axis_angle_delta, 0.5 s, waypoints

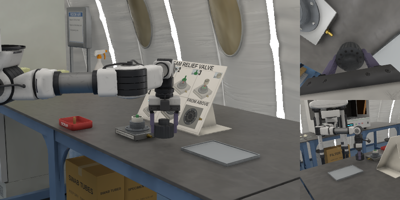R 783 155 60, 0 0 -100, 96 -29 -1, 71. Base. Camera 231 -1321 464, 31 93 -18, 95 -32 0

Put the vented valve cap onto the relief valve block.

position: -1.6 5.3 4.2; rotation: 0.00 0.00 1.00 21.0; gripper: 5.9
base: 0.0 0.0 0.0
